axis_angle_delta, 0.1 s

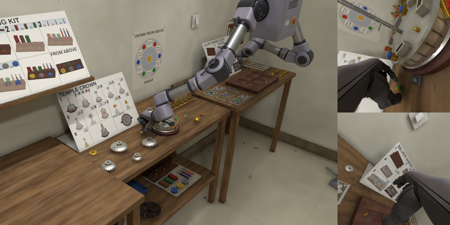R 308 -283 188, 12 -38 -92, 92 -30 25, 96, tips 15 -12 123, 26 105 124, 5 106 125, -16 106 122, -40 102 103. L 350 624 23, 38 34 -86, -79 60 -12, 17, tips 15 -24 124, 22 -69 126, 5 -44 74, -11 -40 66, -27 -38 60. Base. Camera -662 1714 888, 55 -71 -45, -77 -63 5

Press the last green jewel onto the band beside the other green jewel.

right position: 0.0 0.0 0.0; thumb: 0.0 0.0 0.0
left position: 0.0 0.0 -0.6; rotation: 0.94 0.34 0.05 0.2; gripper: 1.7; thumb: 0.1 -0.1 0.0; index: 0.0 0.0 0.0; middle: 0.0 0.0 0.0; ring: 0.0 0.0 0.0; little: 0.0 0.0 0.0
base: 0.0 0.0 0.0
